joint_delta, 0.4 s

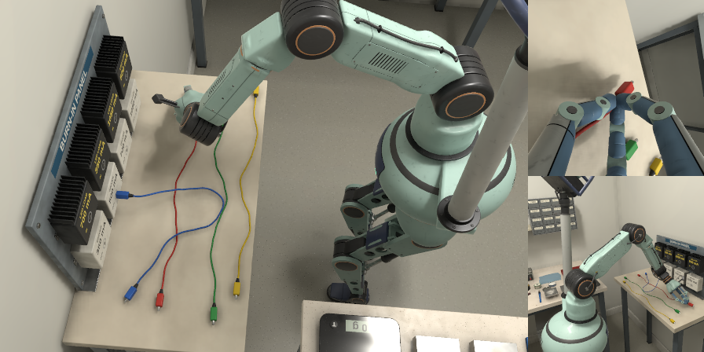R joints -19 48 94 104 -54 20, 584 4 36, 37 -68 -63, -61 -70 39, 0, tips 0 -7 147, 6 4 146, -6 5 148. Torso joints 291. Base. Camera 235 813 1147, 9 -50 -86, -97 -23 4

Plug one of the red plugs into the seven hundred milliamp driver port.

R469434612337553546500t500511494i487493492m516489489 B500500500
